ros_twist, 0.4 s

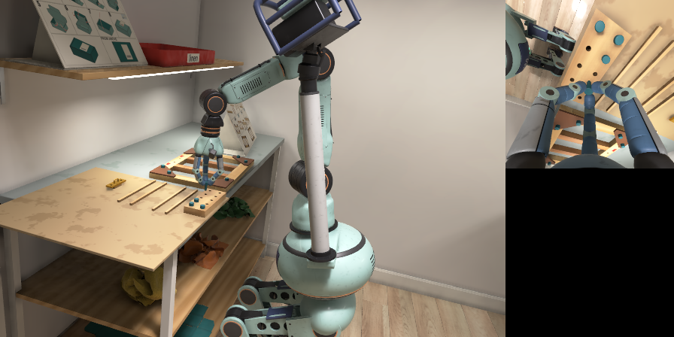R 287 158 87, 0 1 -100, 100 -3 0, 11, tips 0 -15 146, 10 6 147, -13 7 147. Base. Camera -142 1296 534, 23 -92 -31, -95 -27 12

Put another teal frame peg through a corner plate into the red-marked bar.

twist: {linear: {x: 0.115, y: -0.203, z: 0.002}, angular: {x: 0.00, y: 0.00, z: 0.00}}
gripper: {position: 0.000}
thumb: {thumb_x: 0.000, thumb_y: 0.000, thumb_z: 0.000}
index: {index_x: 0.000, index_y: 0.000, index_z: 0.000}
middle: {middle_x: 0.000, middle_y: 0.000, middle_z: 0.000}
cmd_vel: {linear: {x: 0.000, y: 0.000}, angular: {z: 0.000}}
